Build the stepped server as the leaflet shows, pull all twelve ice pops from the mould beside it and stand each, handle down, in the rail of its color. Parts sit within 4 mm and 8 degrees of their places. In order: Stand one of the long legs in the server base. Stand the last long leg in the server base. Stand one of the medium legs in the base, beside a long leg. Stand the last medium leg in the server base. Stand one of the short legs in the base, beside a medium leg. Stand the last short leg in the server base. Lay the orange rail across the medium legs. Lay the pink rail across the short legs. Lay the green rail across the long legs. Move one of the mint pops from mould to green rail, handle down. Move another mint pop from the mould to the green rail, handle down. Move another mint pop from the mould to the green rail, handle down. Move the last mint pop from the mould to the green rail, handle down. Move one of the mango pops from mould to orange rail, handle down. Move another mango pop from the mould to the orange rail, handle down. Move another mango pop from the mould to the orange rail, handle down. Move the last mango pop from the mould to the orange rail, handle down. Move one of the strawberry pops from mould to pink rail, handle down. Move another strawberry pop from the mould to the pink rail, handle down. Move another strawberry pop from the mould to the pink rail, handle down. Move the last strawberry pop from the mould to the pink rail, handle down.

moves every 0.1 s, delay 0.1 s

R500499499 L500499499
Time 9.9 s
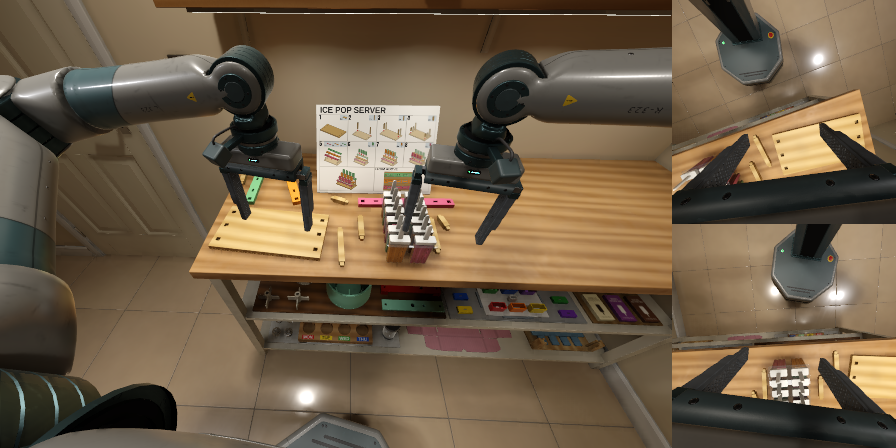C546 R549594336500600500403500525128e624518295 L466595345500600500403500525128e382539340 E514546

E500492
E501476
E501462
E501462
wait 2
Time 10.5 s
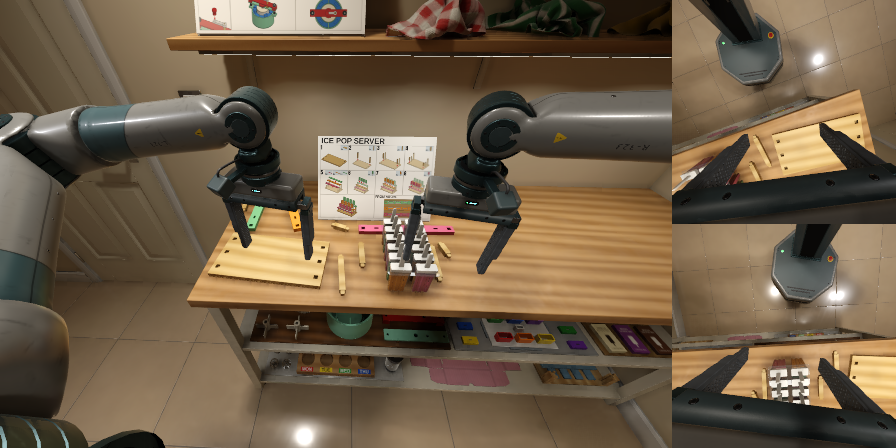C539 R549596334500600500403500526128e624520294 L466597344500600500403500526128e383541339 E514539

hold
hold
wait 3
L505504502503499500460
L510510506506498499460
L520522515512496499460
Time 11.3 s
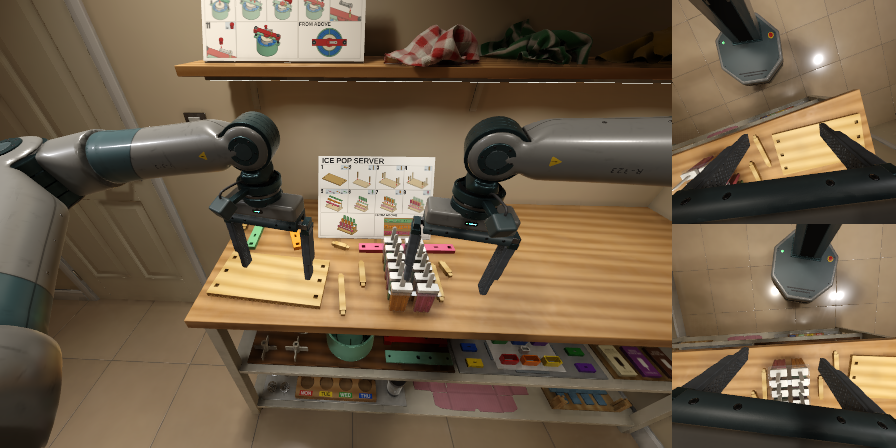C536 R550597333500600500403500526128e624521293 L467598344500600500403500525127e383542339 E514537

L529532523518494498460
L537542531524492498460
L543546535528491497479
L545548537530491496500
L546548537530491496500
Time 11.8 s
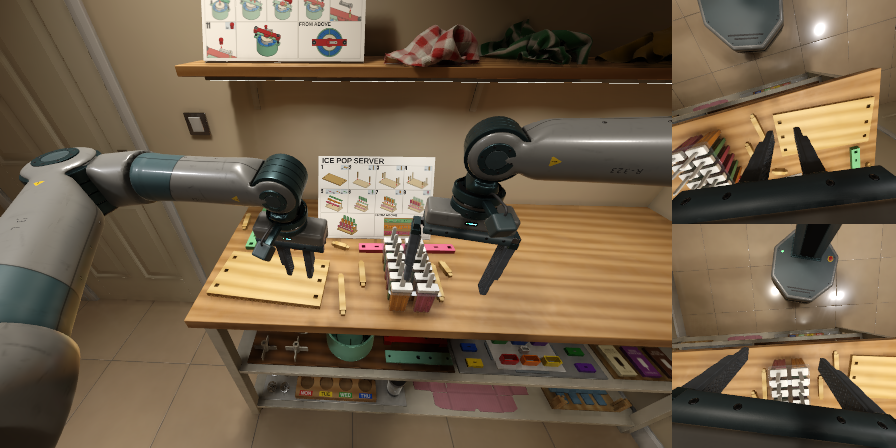C536 R550597333500600500403500526128e624521293 L479613354501596526401497516036e394549345 E514537

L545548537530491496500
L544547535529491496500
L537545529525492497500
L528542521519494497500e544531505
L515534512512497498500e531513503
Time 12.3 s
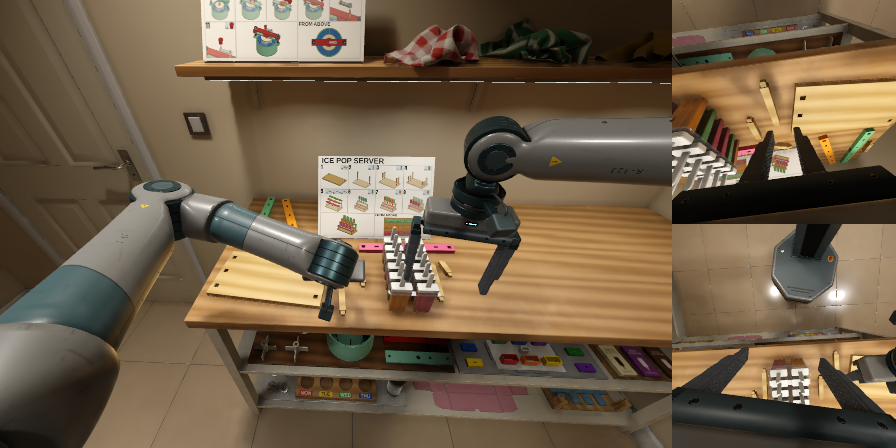C536 R549597333500600500403500526128e624521293 L497633370499578563400498501036e418568352 E514537

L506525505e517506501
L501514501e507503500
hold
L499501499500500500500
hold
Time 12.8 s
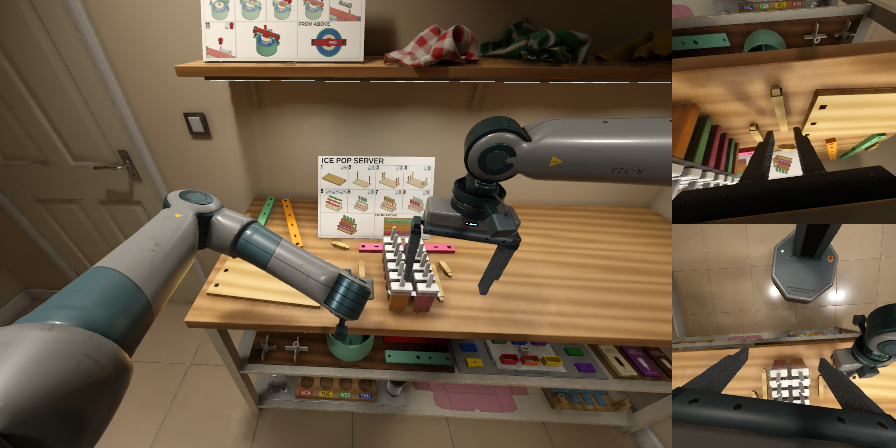C536 R549597333500600500403500526128e624521293 L501644373499571571400500498036e426572353 E514537

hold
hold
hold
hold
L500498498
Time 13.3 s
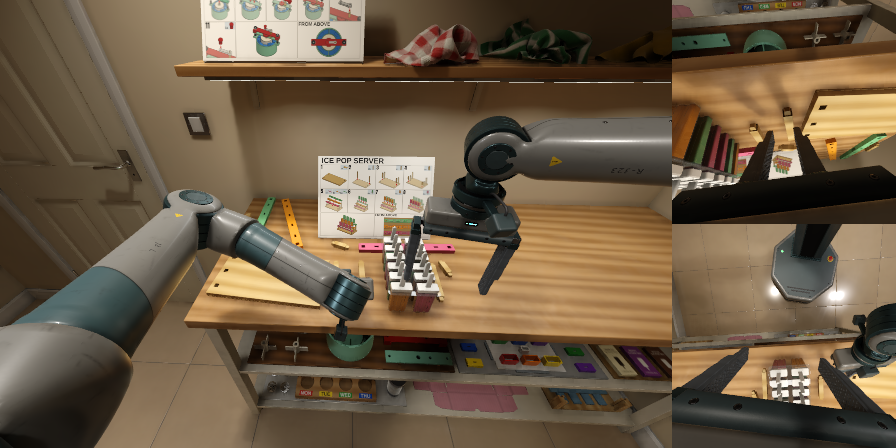C536 R549597333500600500403500526128e624521293 L501644373499571571400500498036e426572353 E514537

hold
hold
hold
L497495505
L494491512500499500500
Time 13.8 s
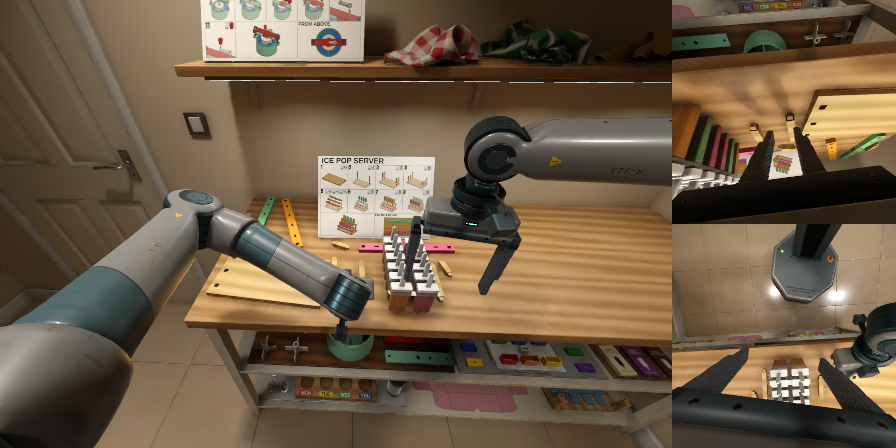C536 R549597333500600500403500526128e624521293 L501644373499571571400500498036e426572353 E514537

L490485522
L488483528500498500500
L489489526
L491500519
L495511509
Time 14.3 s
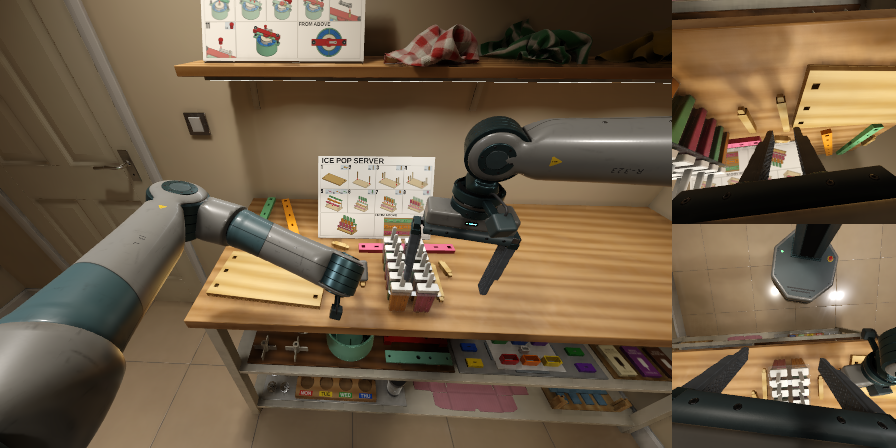C536 R549597333500600500403500526128e624521293 L498639383497571571400500496036e421567353 E514537

L498515504
L500512500
L500506499
hold
hold
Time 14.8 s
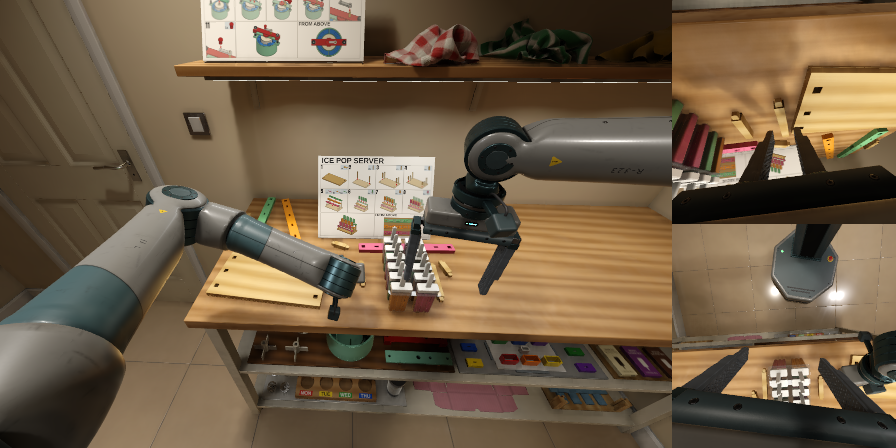C536 R549597333500600500403500526128e624521293 L497644384497571571400500496036e420569352 E514537

L500504499
L500510499
L500518500
L500521500500500499500
L500521499
L500517499
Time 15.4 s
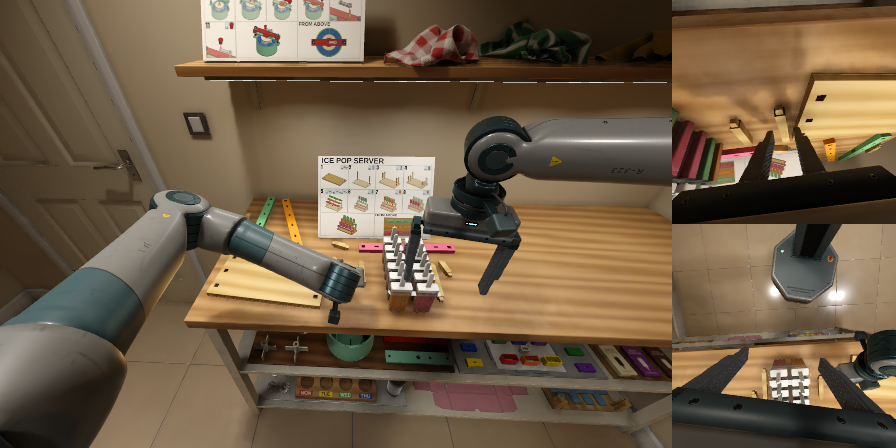C536 R549597333500600500403500526128e624521293 L497649385497571571400500496036e420573352 E514537

L500510499
hold
hold
hold
L499500499500499500464
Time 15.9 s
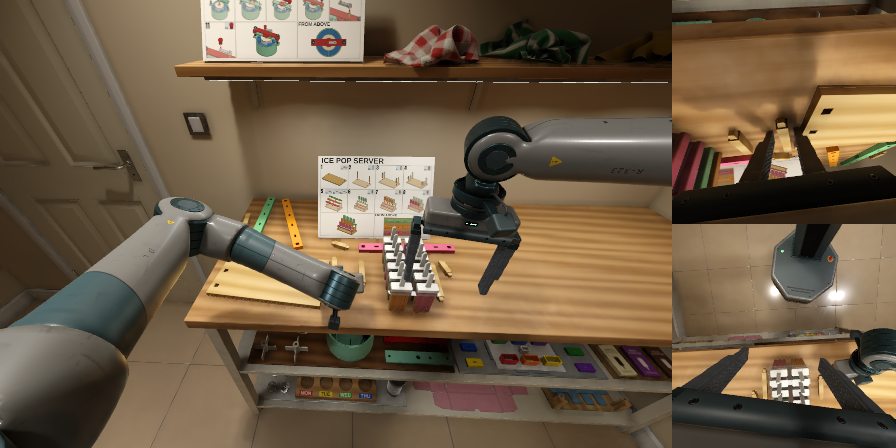C536 R549597333500600500403500526128e624521293 L497653385498571571400500496036e421576352 E514537

hold
L500499499
hold
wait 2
L500491499
L499482500
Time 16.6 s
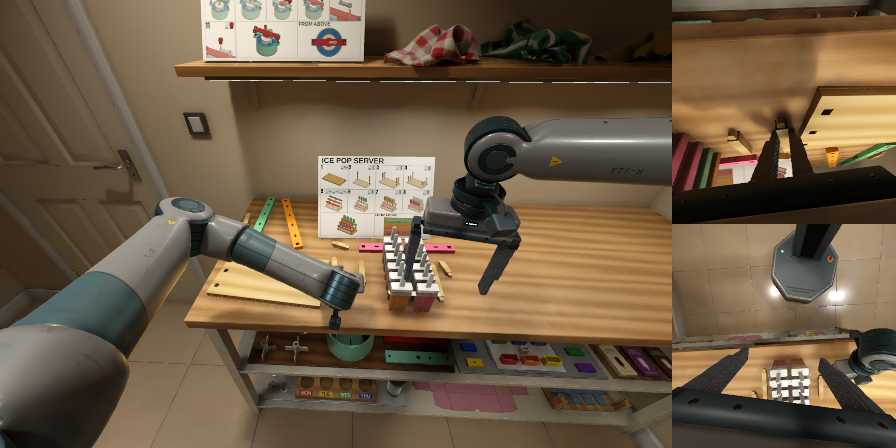C536 R549597333500600500403500526128e624521293 L497654385497571571400500495017e421576351 E514537

L494471503497498498500
R500499498 L486466508493494495500
L471465517486488488500
L457467525481482483500
L446470530476478478500
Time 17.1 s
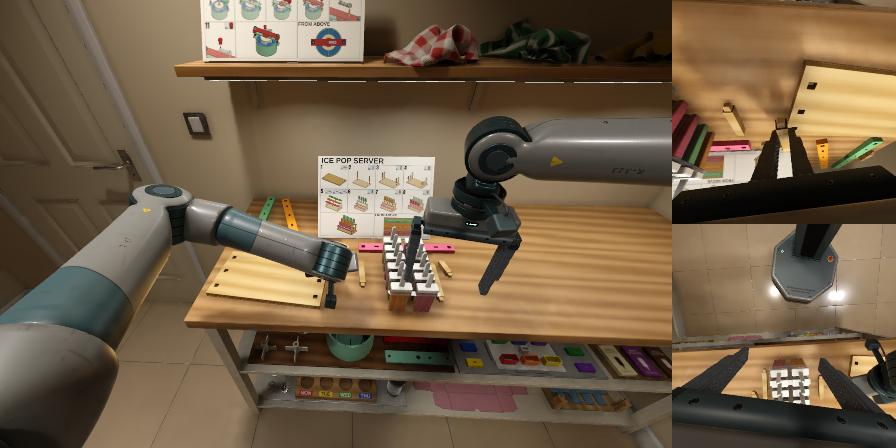C536 R549597333500600500403500526128e623521293 L491642388497578563401507486017e414568351 E514537

L441474529474476476500
L437476525474476475500
L434478519474477476500
L431478514473478476500
L429479510473478475500
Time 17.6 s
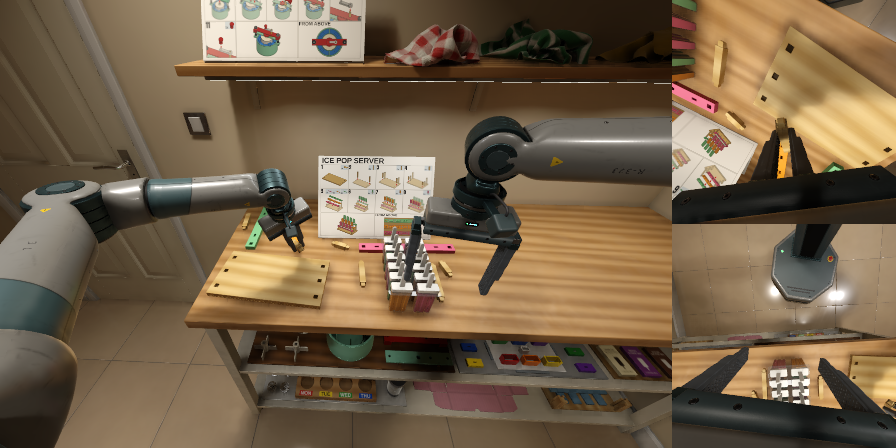C536 R550597333500600500403500526128e624521293 L465631400511595529419526448017e386560341 E514537

L429480508473478475500
L430482506474478475500
L432483506474478475500
L435485505474477476500e489506489
L439487506475476476500e497506497
